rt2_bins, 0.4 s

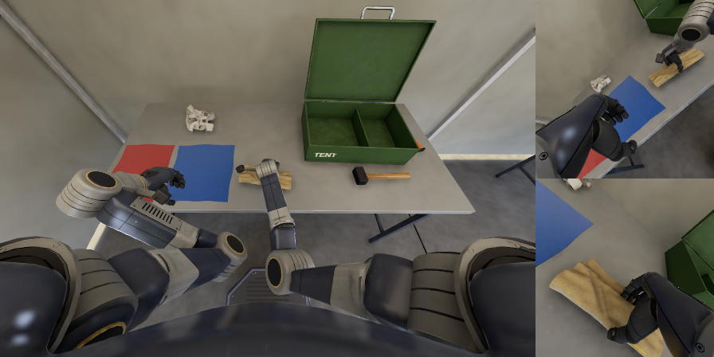R 562 8 31, 1 0 -100, 100 -9 1, 53, tips 17 1 124, 20 70 125, 4 69 125, -13 68 122, -27 76 109. L 364 284 235, 0 0 -100, -99 15 0, 43, tips 15 -18 124, 21 -76 125, 4 -76 125, -13 -77 121, -28 -79 110. Base. Head 0 57. Camera 103 1 724, 54 0 -84, 0 -100 0

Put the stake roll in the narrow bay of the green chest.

0 128 128 148 128 128 128 153 128 128 128 128 128 128 128 128 128 128 128 128 128 127 128 128 128 128 128 128 128 140 128 128 128 128 128 128 128 128 128 128 128 128 128 128 128 128 128 128 128 128
